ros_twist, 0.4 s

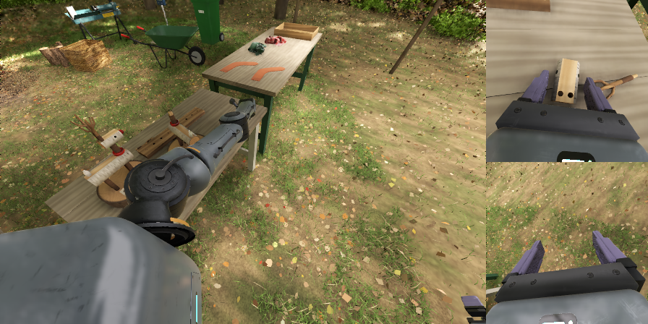R 732 -100 890, 75 16 -64, 10 -99 -13, 94. L 249 947 763, -43 61 -67, 82 58 0, 68. Base. Head 80 52. Camera 173 74 1425, 11 61 -79, 98 -18 0

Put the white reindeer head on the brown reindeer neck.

right_twist: {linear: {x: 0.000, y: 0.000, z: 0.000}, angular: {x: 0.00, y: 0.00, z: 0.00}}
right_gripper: {position: 0.094}
left_twist: {linear: {x: -0.001, y: 0.001, z: -0.001}, angular: {x: 0.00, y: 0.00, z: -0.01}}
left_gripper: {position: 0.028}
cmd_vel: {linear: {x: 0.000, y: 0.000}, angular: {z: 0.000}}
head: {pan: 0.00, tilt: 0.00}
